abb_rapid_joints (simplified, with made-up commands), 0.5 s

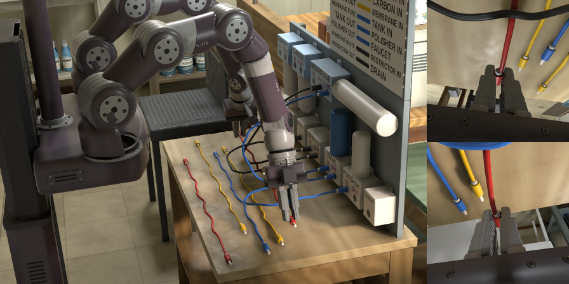R joints -11 52 21 90 -49 32 148, 454 -200 71, 0 -41 -91, 100 -2 1, 12. L joints 7 44 36 79 -58 28 134, 468 326 73, 3 40 -91, -100 4 -2, 12. Torso joints 768. Base. Camera 7 -1563 903, 18 90 -40, 97 -22 -6
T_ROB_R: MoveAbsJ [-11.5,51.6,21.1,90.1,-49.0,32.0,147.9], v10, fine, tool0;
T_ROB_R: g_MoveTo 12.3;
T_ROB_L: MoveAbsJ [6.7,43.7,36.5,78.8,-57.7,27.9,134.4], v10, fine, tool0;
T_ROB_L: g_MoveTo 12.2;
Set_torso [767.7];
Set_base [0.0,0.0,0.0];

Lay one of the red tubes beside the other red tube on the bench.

T_ROB_R: MoveAbsJ [-18.9,37.7,36.9,101.5,-62.2,25.8,170.4], v200, fine, tool0;
T_ROB_R: g_MoveTo 0.0;
T_ROB_L: MoveAbsJ [13.1,21.0,63.6,85.8,-83.1,23.5,157.0], v300, fine, tool0;
T_ROB_L: g_MoveTo 0.3;
Set_base [-0.2,0.0,0.0];
